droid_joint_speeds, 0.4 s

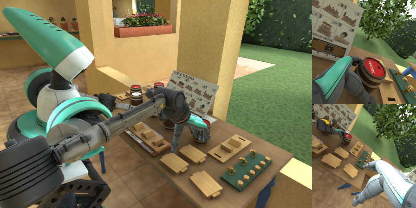R joints 73 137 -45 136 116 -57 9, 323 -403 306, 0 0 -100, 100 0 0, 96, tips 15 -12 123, 21 106 124, 4 106 125, -13 107 122, -28 104 102. L joints 70 -1 -72 47 18 -19 114, 710 -169 79, 25 -84 -48, -96 -28 1, 96, tips 15 18 119, 21 -112 121, 4 -112 122, -13 -113 118, -28 -110 98. Torso joints 205. Base. Camera -100 -756 712, 57 69 -44, 78 -63 2

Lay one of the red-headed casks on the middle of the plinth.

[0.00, 0.00, -0.01, 0.00, -0.01, 0.01, 0.00, 0.00, 0.000, 0.000, 0.000, 0.000, 0.000, 0.000, 0.000, 0.000, 0.000, 0.000, 0.000, 0.000, 0.000, 0.000, 0.000, 0.05, -0.06, -0.17, -0.15, -0.07, 0.10, 0.22, 0.00, 0.000, 0.000, 0.000, 0.000, 0.000, 0.000, 0.000, 0.000, 0.000, 0.000, 0.000, 0.000, 0.000, 0.000, 0.000, 0.002, 0.000, 0.000, 0.000]
